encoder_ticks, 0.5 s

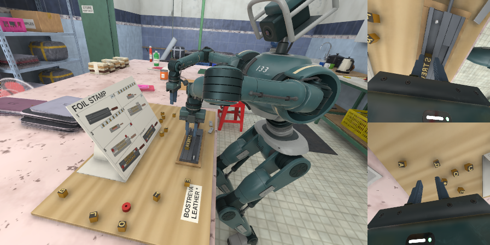R joints 101 60 -107 109 -87 81 -106, 436 -286 101, 1 0 -100, 46 89 0, 32. L joints 100 17 -111 111 -87 70 -14, 361 18 64, 0 -1 -100, -96 27 0, 25. Torso joints 301. Base. Camera 476 671 480, -10 -87 -48, -99 9 6
3198,2736,829,3283,1053,2970,847,32,3188,2241,787,3309,1059,2841,1884,25,301,0,0,2048

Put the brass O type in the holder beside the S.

3198,2736,829,3283,1052,2969,847,32,3235,2442,772,3289,1103,2875,1658,33,302,0,0,2048
